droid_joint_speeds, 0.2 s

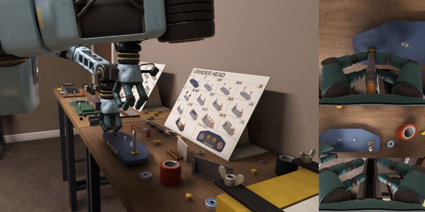R joints 98 24 -92 115 -83 88 0, 354 -17 167, 0 0 -100, 1 -100 0, 26, tips 19 -21 109, 19 21 109, -19 21 109, -19 -21 109. L joints 89 56 -110 128 -104 73 -15, 355 177 37, 0 -1 -100, 1 -100 1, 9, tips 19 12 109, 19 -14 109, -19 -6 107, -19 6 107. Torso joints 734. Base. Camera 110 -666 334, 46 86 -21, 89 -46 3

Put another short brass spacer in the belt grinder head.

[-0.07, 0.59, -0.10, 0.43, -0.16, -0.07, -0.36, 0.72, 0.000, 0.000, 0.000, 0.000, 0.000, 0.000, 0.000, 0.000, 0.000, 0.000, 0.000, 0.000, 0.01, -0.01, -0.03, 0.00, -0.01, -0.02, 0.01, 0.88, 0.000, 0.020, 0.003, 0.000, -0.030, 0.005, 0.000, -0.023, 0.004, 0.000, 0.019, 0.004, 0.012, 0.000, 0.000, 0.00]
